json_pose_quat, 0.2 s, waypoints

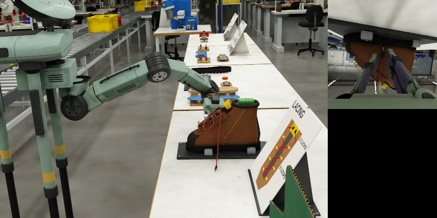R 791 -72 83, -4 -93 -35, 100 0 -9, 24. Base. Camera 463 -1659 647, 7 95 -29, 100 -8 -5
{"arm": {"position": [0.791, -0.072, 0.083], "rotation": [0.373, 0.563, 0.600, -0.429], "gripper": 0.024}, "base": [0.000, 0.000, 0.000]}

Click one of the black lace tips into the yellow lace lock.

{"arm": {"position": [0.790, -0.076, 0.081], "rotation": [0.384, 0.567, 0.589, -0.429], "gripper": 0.014}}
